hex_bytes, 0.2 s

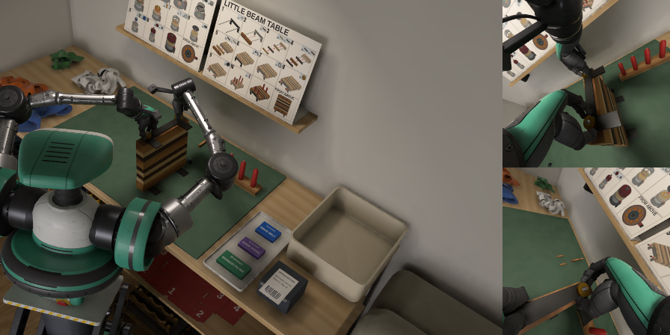R -111 1146 1498, 1 100 -1, -6 1 100, 27, tips 15 25 124, 23 67 125, 6 68 125, -10 40 61, -21 40 56. L -206 1145 1382, 0 100 0, -38 0 -93, 28, tips 16 -25 124, 24 -68 125, 6 -68 125, -9 -40 59, -21 -40 54. Base. Camera 2232, 9 67 74, 99 -14 0

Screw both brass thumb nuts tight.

7FE7FF7F77FD8072EACDD7FF8248007FF7C87F68007D580080080080F8008008008038018008078112D7D018007D180080283180080082D80080080082680080080D800800800
